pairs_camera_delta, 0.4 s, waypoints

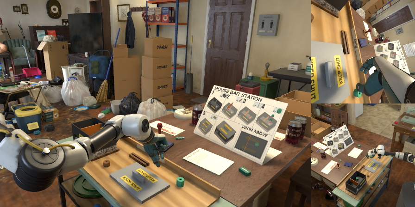R 12 220 936, 36 90 23, 17 -31 94, 37, tips 15 21 124, 24 73 125, 6 73 125, -10 40 66, -22 39 60. Base. Camera 600, 1 -95 -32

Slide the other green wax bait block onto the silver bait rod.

position x=+82 y=+47 z=-21 rotation rx=-1.1 ry=+7.9 rz=-1.1 grip=-1 thumb thumb_x=+0 thumb_y=+0 thumb_z=+0 index index_x=+0 index_y=+0 index_z=+0 middle middle_x=+0 middle_y=+0 middle_z=+0 ring ring_x=+0 ring_y=+0 ring_z=+0 little little_x=+1 little_y=+0 little_z=-1 | base forward=+0 left=+0 turn_left=+0.0
